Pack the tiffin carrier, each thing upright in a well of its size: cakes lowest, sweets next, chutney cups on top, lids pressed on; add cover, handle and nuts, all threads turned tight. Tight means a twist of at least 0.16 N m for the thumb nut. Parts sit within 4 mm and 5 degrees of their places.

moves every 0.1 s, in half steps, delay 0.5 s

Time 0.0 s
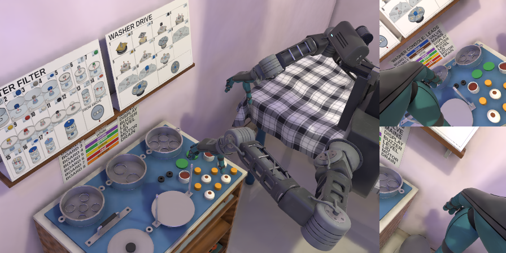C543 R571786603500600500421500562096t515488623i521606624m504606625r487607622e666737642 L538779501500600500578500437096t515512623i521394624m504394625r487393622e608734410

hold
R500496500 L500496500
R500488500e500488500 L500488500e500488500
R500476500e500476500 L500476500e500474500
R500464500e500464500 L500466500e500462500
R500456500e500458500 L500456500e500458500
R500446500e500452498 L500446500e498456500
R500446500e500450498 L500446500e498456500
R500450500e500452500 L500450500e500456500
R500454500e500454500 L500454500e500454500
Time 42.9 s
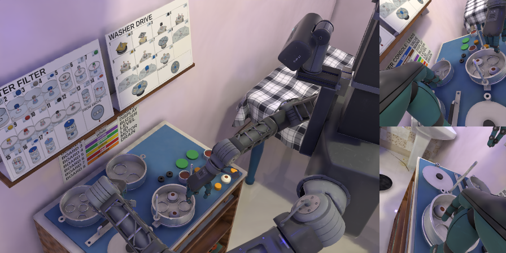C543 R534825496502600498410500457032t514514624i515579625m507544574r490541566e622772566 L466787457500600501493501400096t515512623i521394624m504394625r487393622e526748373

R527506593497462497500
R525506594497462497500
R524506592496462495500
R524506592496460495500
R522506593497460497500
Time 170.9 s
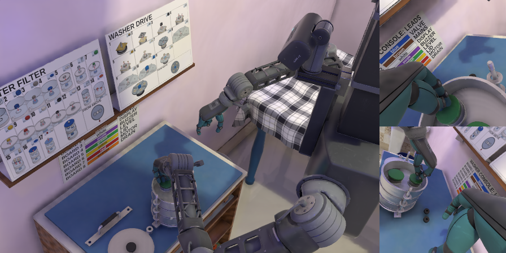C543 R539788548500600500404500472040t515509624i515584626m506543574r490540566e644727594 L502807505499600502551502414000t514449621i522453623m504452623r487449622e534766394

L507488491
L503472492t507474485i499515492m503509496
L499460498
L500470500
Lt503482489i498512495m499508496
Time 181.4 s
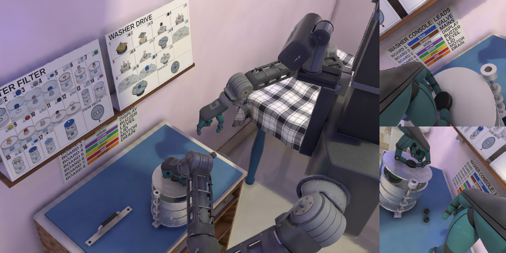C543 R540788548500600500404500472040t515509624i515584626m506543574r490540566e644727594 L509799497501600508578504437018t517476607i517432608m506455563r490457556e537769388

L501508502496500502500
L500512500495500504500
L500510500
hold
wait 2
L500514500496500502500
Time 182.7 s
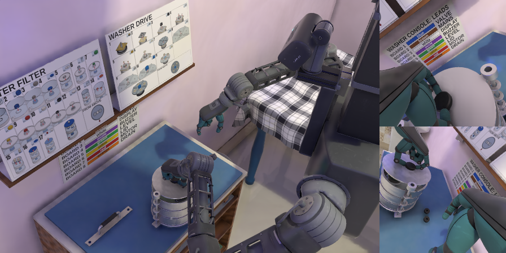C543 R540788548500600500404500472040t515509624i515584626m506543574r490540566e644727594 L509802497499600505578504437018t517476607i517432608m506455563r490457556e537769389

L500500500
Lt500492497i501509496
Lt500497499i500503499
Lt500501500i500499500
Lt500504500i500497500
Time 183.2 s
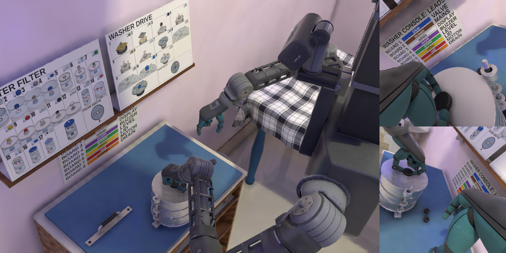C543 R540788548500600500404500472040t515509624i515584626m506543574r490540566e644727594 L509808497498600503578504437018t516476607i517430608m506455563r490457556e539771389

L500496500t498506501i499496500
L500474500t499506500i499494499m500501505r500502504
L500452500t500502500i499496500m500500506r500503506e484484503
L498440501m500500506r500502508
L498444501m500500506
L500466500i500501500m500501505r500500504
L502488499
L502500499
Lr500500501
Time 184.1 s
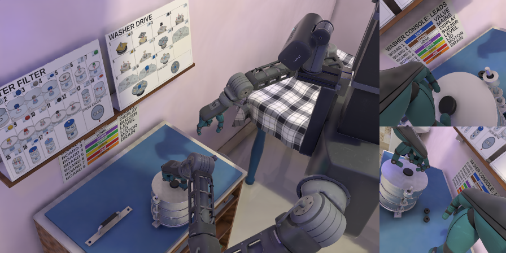C543 R540788548500600500404500472040t515509624i515584626m506543574r490540566e644727594 L509802497498600503578504437028t515483607i516424608m506456568r490460560e537769390

hold
Lt501501503i500497505m500500504r500500501
Lt503509512i500487514m499497521r500502513
Lt502519516i502476516m498476542r498489539
Lt497525512i503475509m498445545r497453554
Lt498520505i505485502m499447529r497436540
Li504494499m500462509r499451516
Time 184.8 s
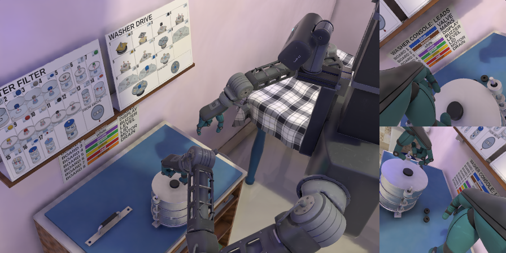C543 R540788548500600500404500472040t515509624i515584626m506543574r490540566e644727594 L509795497498600503578504437026t516482607i516425608m506457574r490460566e535767390

Lt500505499m500482500r501477500
Lr501489498
hold
hold
hold
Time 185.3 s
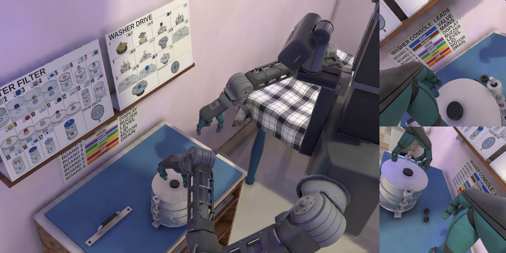C543 R540788548500600500404500472040t515509624i515584626m506543574r490540566e644727594 L509796497498600503578504437089t516507624i519396624m504411625r487421622e535767390

hold
hold
L473496492t499496501i500503501m500502500r500503500
L442494486t499482502i500517502m500512500r500513500
L412504477
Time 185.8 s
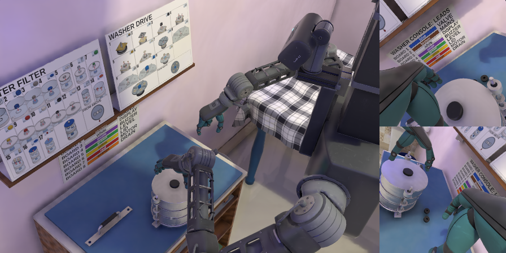C543 R540788548500600500404500472040t515509624i515584626m506543574r490540566e644727594 L509796497498600503578504437096t516512623i521394624m504394625r488394621e535767390

L397516472499500498500t500486501i500513501m500512500r500512500
L389526469t500490500i500510500m500512500r500513500
L387528470t500489500i500510500m500512500r500513500
L388530468500498500500t500489500i500510500m500512500r500512500e481478502
L394534465t500490500i500511500m500512500r500512500
L399542458498500501500t500491500i500507500m500512500r500511500
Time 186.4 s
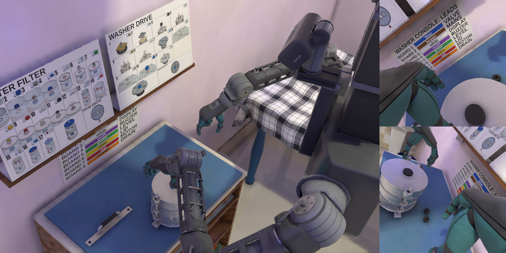C543 R539788548500600500404500472040t515509624i515584626m506543574r490540566e644727594 L496796494498600503577503437074t515496625i521410626m504404625r488406621e533765389

L409552454497500499500t500498500i500507500m500505500r500505500
L424560454t500497500m500505500r500503500
L442566462t501497499i500504499m500501499
L467566475t501489498i500507498m500504499
L484558487t500496499i500503499m500501500
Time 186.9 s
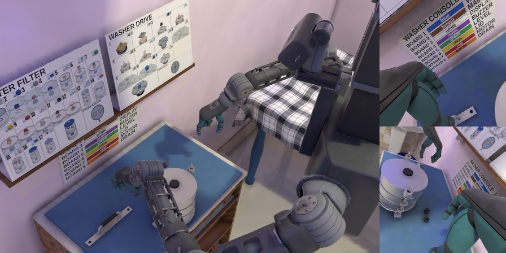C543 R539788548500600500404500472040t515509624i515584626m506543574r490540566e644727594 L468804486499600502578502437042t515481625i521425626m504423625r488425621e529760388

L494536496t500492498i500504499m500502499
Lt500504501i500496501m500500501
hold
Lm500500501
hold
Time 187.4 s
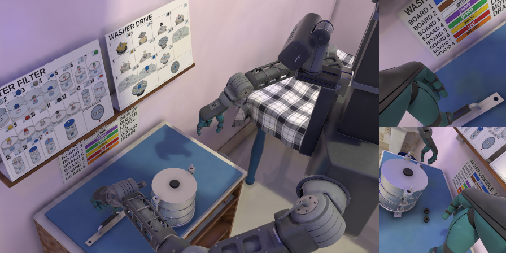C543 R540788548500600500404500472040t515509624i515584626m506543574r490540566e644727594 L452820477500600501578501437026t515473624i521434625m504430625r488430621e529760391

hold
L503524501
L503546503
L503558503
L502548504
L500530500
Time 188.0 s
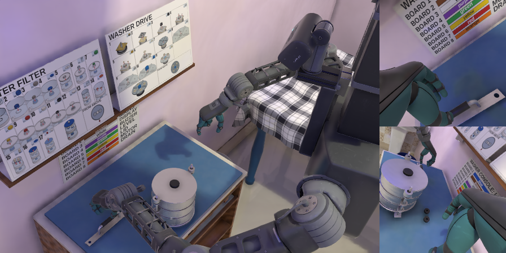C543 R540788548500600500404500472040t515509624i515584626m506543574r490540566e644727594 L452823477500600501578501437030t515475624i521431625m504430626r488430621e529761393

hold
hold
L500500500
Lt500494500i500505500m500506500r500505500
hold
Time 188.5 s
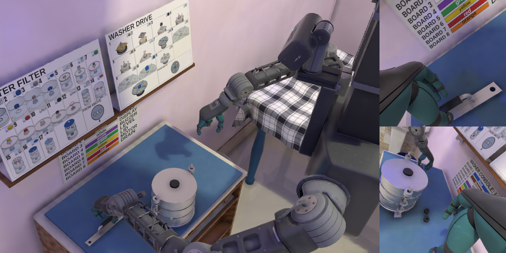C543 R540788548500600500404500472040t515509624i515584626m506543574r490540566e644727594 L452833477500600501578501437030t515475624i521431625m504430626r488430621e531763397

Li500505500m500506500
Lt500495500i500505500m500506500r500505500
Li500505500m500506500
Lt500496500i500505500m500506500r500505500
Lt500501500i500506500m500501500r500505500
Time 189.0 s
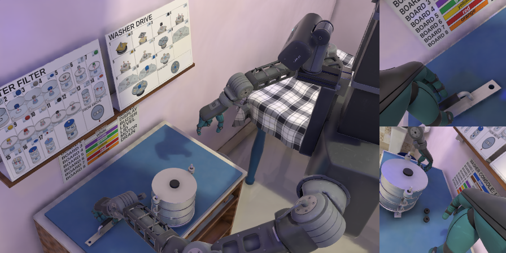C543 R540788548500600500404500472040t515509624i515584626m506543574r490540566e644727594 L452834477500600501578501437025t515473625i521433625m504433626r488432621e531763397

Li500506500m500500499r500505500
Lt500491497i499503498m500504498r500507500
Lt501482495i499505497m500506498
L500496500t502476492i499508496m500507498r500503499
L500472500i500510496r500503499
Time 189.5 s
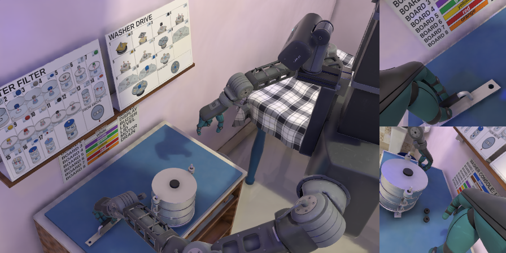C543 R540788548500600500404500472040t515509624i515584626m506543574r490540566e644727594 L452834477500600501578501437013t515468625i521440626m504441626r488439621e531764397

L498444501t500480493i500512496m501506497
L497414499r500503499e482476468
L497398499
L503390501
L509392505
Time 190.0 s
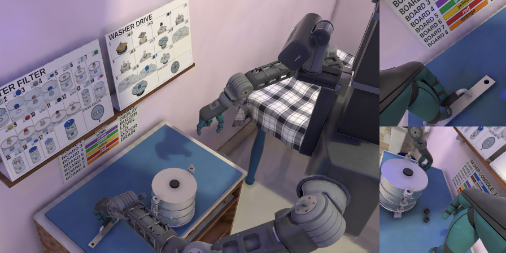C543 R540788548500600500404500472040t515509624i515584626m506543574r490540566e644727594 L452834477500600501578501437010t517466624i521440625m504442626r488444622e531763397

L524396509
L542404517500502500500
L566424526
L580442533497504499500e498492490
L592458537
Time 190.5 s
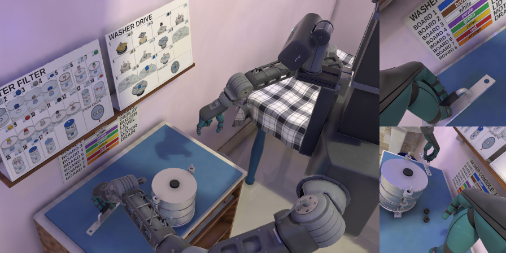C543 R540788548500600500404500472040t515509624i515584626m506543574r490540566e644727594 L453810477499600501578501437010t517466624i522441625m504443625r487444622e528758390

L595466538498502501500t499480493r501504498
L599474538500502500500
L597474539500504500500
L597472539
L595474540498504501500
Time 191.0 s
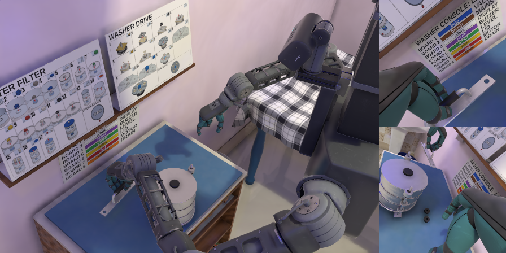C543 R540788548500600500404500472040t515509624i515584626m506543574r490540566e644727594 L468790483499600500577501436010t517466624i522441625m504443625r487444622e526755385

L592480537
L581488533t498480493i499511496r500502499e502506530
R500500500 L563504525499502498500
L543518519
L524518509
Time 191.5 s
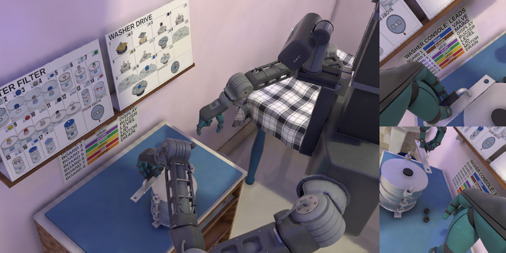C543 R540788548500600500404500472040t515509624i515584626m506543574r490540566e644727594 L493783492498600500575501434010t517466624i522441625m504443625r488445622e527757388

hold
hold
hold
hold
L500504500498506501500
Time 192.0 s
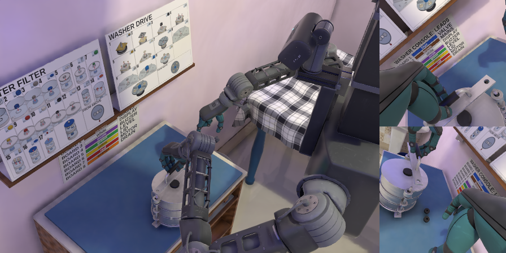C543 R540788548500600500404500472040t515509624i515584626m506543574r490540566e644726594 L510783499499600499574501433010t516466624i521441625m504443625r488444622e529760394

L500510500496510502500
L500514500496512500500
L500512500496510500500t497481493r501504498
L500514500496506502500
L501516502497502503500
Lr500502499
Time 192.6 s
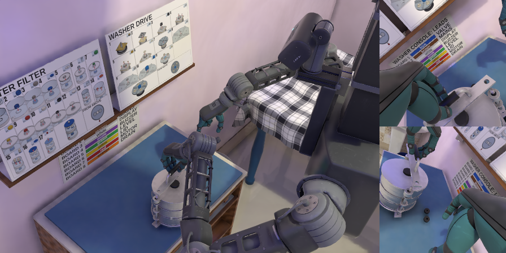C543 R540788548500600500404500472040t515509624i515584626m506543574r490540566e644726594 L510784499499600499573500432010t516466624i521441625m504443625r488444622e529761394

hold
L500498500
hold
hold
L500500500500498500500
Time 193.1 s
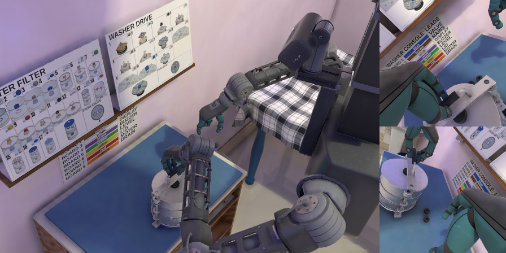C543 R540788548500600500404500472040t515509624i515584626m506543574r490540566e644726594 L510788499497600496568499427010t516466624i521441625m504443625r488444621e529761394

L500502500502498499500
L500508500503498497500
L498512496505498496500
hold
L499502498502500499500
hold
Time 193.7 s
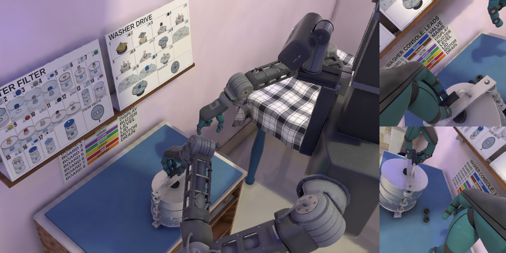C543 R540788548500600500404500472040t515509624i515584626m506543574r490540566e644726594 L510788499497600495569499428010t516466624i521441625m504442625r488444621e529761394

hold
L498512501502500499500
L498524501504500498500
L500520500
hold
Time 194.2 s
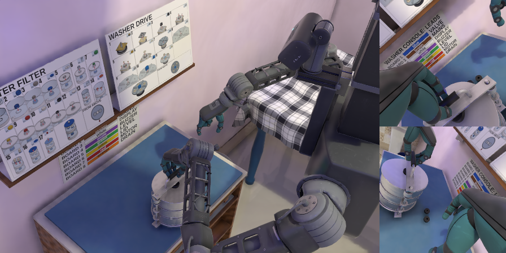C543 R540788548500600500404500472040t515509624i515584626m506543574r490540566e644726594 L510790498499600498570499428010t516466624i521441625m504442625r488444621e530762392

hold
hold
Rt499498500i500503500m500500504
Rt499492501i503510501m499502521
Rt500484500i505516500m498523542
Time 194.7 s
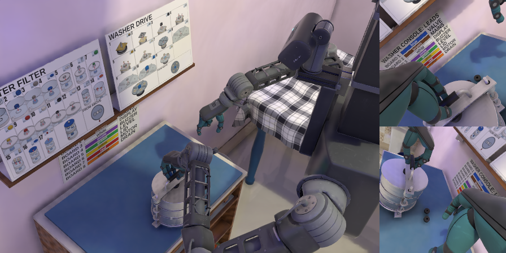C543 R540788548500600500404500472040t515509624i515584626m506543574r490540566e644726594 L510793499500600500569500428010t516466624i521441625m504442625r488443621e532763391

Rt500482499i506515499m500555545
Rt500487498i506511498m501554529
Rm502539509
Ri502503499m501518500
hold
Rt500505501i500493501m500494499 L500502500t498486495i499508497m500505498
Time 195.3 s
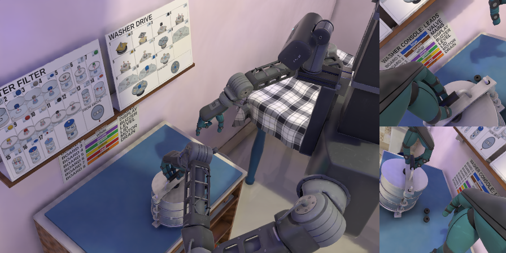C543 R540788548500600500404500472054t515501625i518595626m505546597r490540566e644726594 L510793499500600500570500428010t516466624i521441625m504442625r488443622e532763391

R490502498500492500500t500511501i500485501m500489499 L500500500t499495498i500503499m500502499r500501500
R481508495500480500500t500515501i500485501m500489500 L500498500t500501500i500499500m500499500r500499500
R470522491500470500500t500513500i500489500m500488500 Lt500503500i500496500m500496500r500496500
R465534489500464500500t500512500i500489500m500488500 Lt500504500i500495500m500495500r500495500
R463542490500462500500t500513500i500489500m500488500 Lt499507500i500492500m500491500r500490500
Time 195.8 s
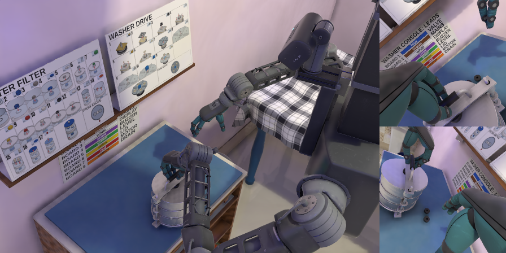C543 R540788548500600500404500472096t515488623i524606624m506605626r490540566e644726594 L510793499500600500570500428010t516466624i521441625m504442625r488443622e532763391

R463546490500462500500t500513500i500489500m500488500 Lt499505500i500495500m500493500
R463548490500462500500t500511500i500490500m500488500 Lt500502500m500496500
R463548490500462500500t500507500i500495500m500495500e443530483 L500496500
R463548490500460500500t500502500i500496500m500496500e439528480 L497476499
R463546490500460500500t500498500i500499500m500499500 L493454494500504500500
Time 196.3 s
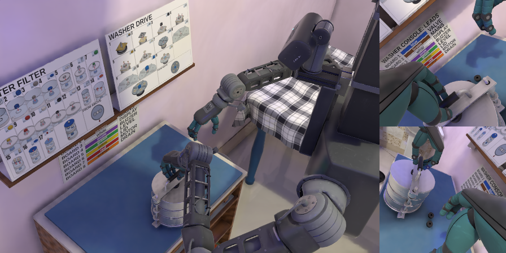C543 R534792547500600500411500454066t515506624i524586626m506588625r490540566e637731594 L510793499500600500570500428017t516470624i521438625m504439625r488440622e532763391

R463548490500462500500t501503499i500496499m500496499r500500499 L471456473502516499500
R461548491501462502500t501500500i500499500m501500500r500499500 L448476450499528498500
R462548488501462502500t501507499i500497499m500498499r500500499 L436492436499534498500
R462548488501460502500t501511498i499495499m500495499r500500497 L434494437500536500500
R462548492502460499500t499500500i500501500m500500501r500500501 L434496437502536499500
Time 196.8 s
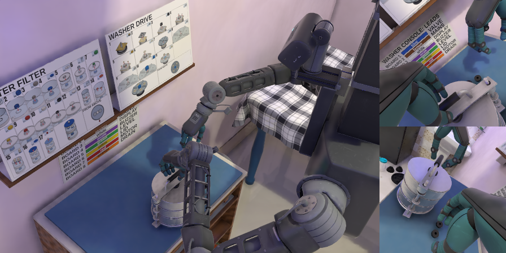C543 R525805544501600500432501427038t515520625i524573626m506574625r490540566e623739590 L510792499500600500570500428026t515474624i521433625m504433625r488432622e531763392

R461550491502462499500t499496501r500500501 L432498438502536499500
R460550489500462500500m500503501r500500502 L431498436502536499500
R463554490501464502500 L434496437500536500500
R469550494501470502500 L436496438500536500500
R477544497503478501500 L435496439500538500500
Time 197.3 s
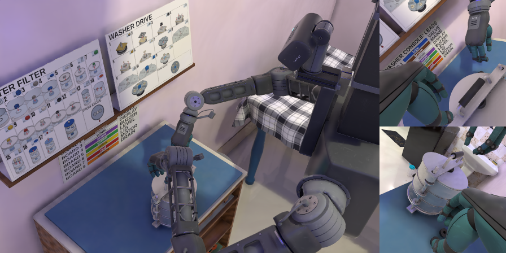C543 R515817541501600500461500408029t516526623i523569625m506570624r490540565e607748580 L498785487500600499551500414026t515474624i521433625m504433625r488432622e528756379

R489526500502488499500 L435498439500538500500
L437498440500536500500
R501502502 L452510453500528500500e490484507
L467516469501520502500e492492508
L484514483
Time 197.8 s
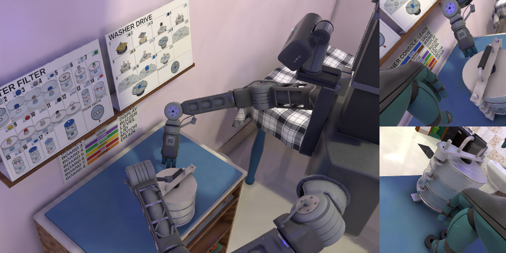C543 R506830538501600499492499400035t515522624i524571625m506572625r490540566e587752563 L481784471500600500521500402026t515474624i521433625m504433625r488432622e527749370

hold
hold
hold
R501518502
R502536504 L500500500
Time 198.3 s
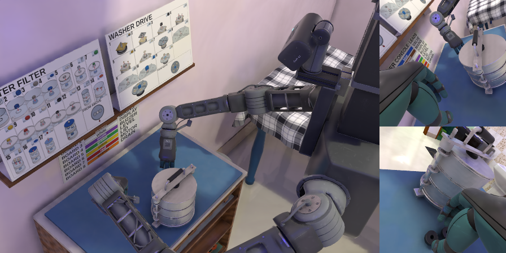C543 R505834538501600500498500400035t515522624i524571625m506572625r490540566e583753558 L467786458500600501494501400026t515474624i521433625m504433625r488432622e525746371

R501544502
R500540500
R500524500
hold
hold
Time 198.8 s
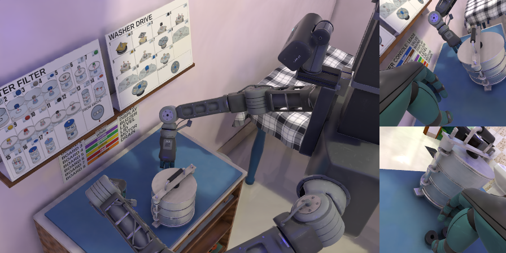C543 R505835538501600500497500400035t515522624i524571625m506572625r490540566e583753558 L466786458499600501493501400026t515474624i521433625m504433625r488432622e525746371

hold
Rt500506500i500496500m500495500
hold
Rt500506500i500496500m500495500
Rt500505500i500496500m500495500
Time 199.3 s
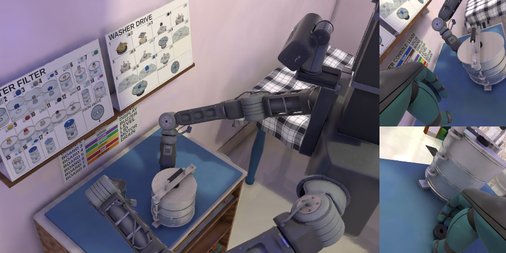C543 R506843538502600500498500400035t515522624i524571625m506572625r490540566e579755551 L466786458499600501493501400026t515474624i521433625m504433625r488432622e525746371

Rt500505500i500496500m500495500
Rt500499500i500496500m500499500
Rt500502499i500500501m500498499
Rt500507498i500499499m500496498r500500499
Rt501513497i499497499m500494498r500500497
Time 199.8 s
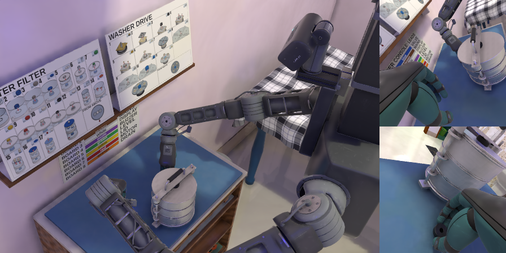C543 R506843539501600500498500400024t515528625i524567625m506567625r490540566e580755551 L466786458499600501493501400026t515474624i521433625m504433625r488432622e525746371

Rt501513497i499495498
R497496499m499493498r500500497
R491474495500504500500r500500497
R483446490500510500500t500509498i500496499m500494498e518484542
R471424482500522500500r500500497e519478550
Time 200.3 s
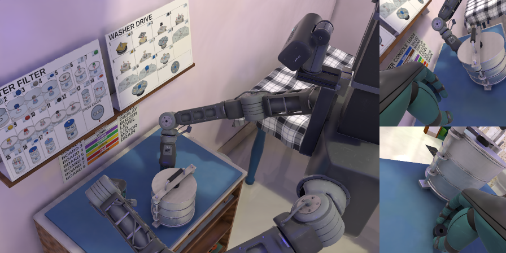C543 R506843539501600500498500400022t515528624i524565625m507565625r490540566e580755551 L466786458499600501493501400026t515474624i521433625m504433625r488432622e525746371

R458416472500532500500r500501497e513474540
R452416464498536501500i499497499
R453420461498538501500
R461426456500538500500r500501498
R470432450500538500500
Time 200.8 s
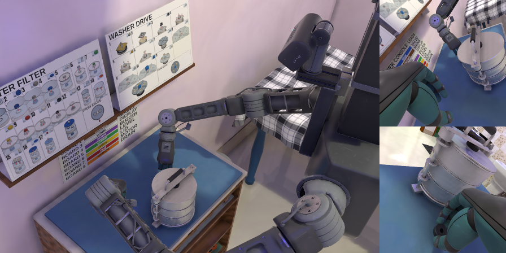C543 R503836537501600500493501400020t515529625i524564625m506565626r490540561e581753555 L466786458499600501493501400026t515474624i521433625m504433625r488432622e525746371

R482438438500538500500
R490442432498538501500m499494498r500501499
R502448423498538501500t501511497e504478520
R508450418499538498500i500496499m499493497
R513452414499538498500t501513496
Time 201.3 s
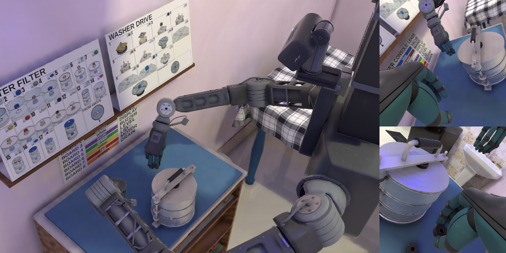C543 R491815528501600501461501408021t515529625i523564625m507565626r490542557e583747563 L466786458499600501493501400026t515474624i521433625m504433625r488432622e525746371

R512454412498538501500t501513496i499495499m500492497
R514454411498538501500i499495499
R514454411497538499500
R515458413499538498500
R515468418500536500500
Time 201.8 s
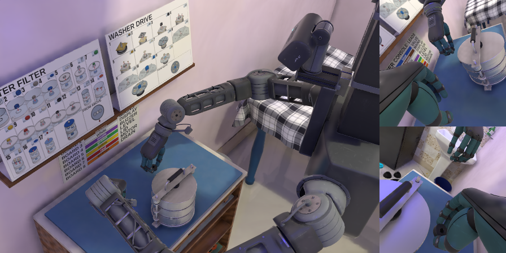C543 R490801509501600501433501426020t515529624i524564625m506565626r490543556e584742568 L466786458499600501493501400026t515474624i521433625m504433625r488432622e525746371

R510488433500530500500
R508508453500520500500
R503512477500512500500
Rt500509498i500497499m500494498
hold
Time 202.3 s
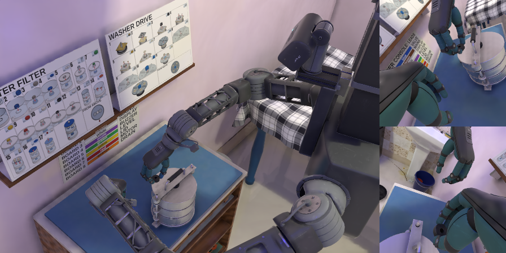C543 R494789486500600500412500452020t515530624i524564625m506565625r490543556e580739564 L466786458499600501493501400026t515474624i521433625m504433625r488432622e525746371

hold
hold
Lt500504501i500494502m500498501r500501500
Lt499515502i501482503m500488502r501512493
Lt500528501i502471501m501474502r501523476
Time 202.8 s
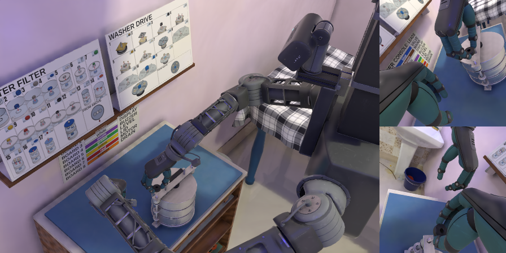C543 R495789478500600500407500464020t515529624i524564625m506565626r490543556e576741558 L466786458499600501493501400026t515474624i521433625m504433625r488432622e525746371

Lt500532498i502472498m502470500r502526457
Lt500524496i502479496m502473498r499515454
Lt500513497r500503472
Lr501499488
Lr501499496
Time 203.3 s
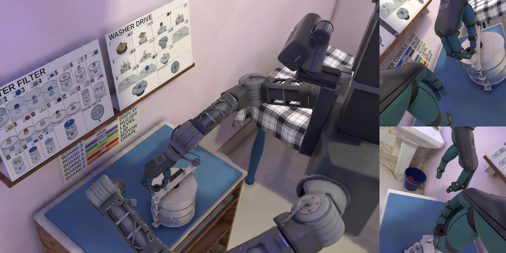C543 R495789478500600500407500464020t515529624i524564625m507565626r490543556e576741558 L466786458499600501493501400045t515483626i521420628m504425627r488440617e525746371

R500502500
R502514499
R504524500502500499500
R506528499
R504524498503500501500
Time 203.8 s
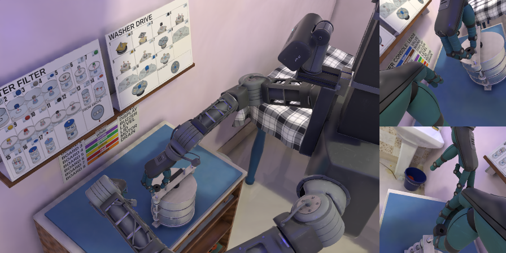C543 R495789478500600500407500464020t515529624i524564625m507565626r490543556e576741558 L466786458499600501493501400096t515512623i524395625m506394626r489460568e525746371

R500516500
R500506500
hold
hold
R500504500
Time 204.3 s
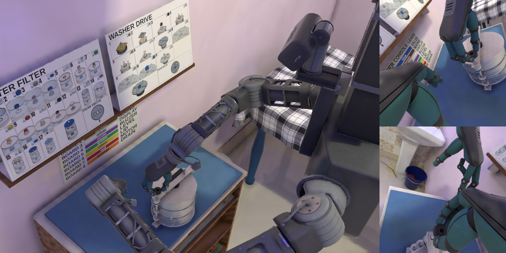C543 R496794478500600501407501464020t515529624i524564625m507565626r490543556e576743558 L466786458499600501493501400096t515512623i524395625m506394625r490459566e525746371

R499508498
R499512498
R500510500
R500508500t501511497i499498500
Rt501512497m499494498
Rt501514496i499497499m499493497
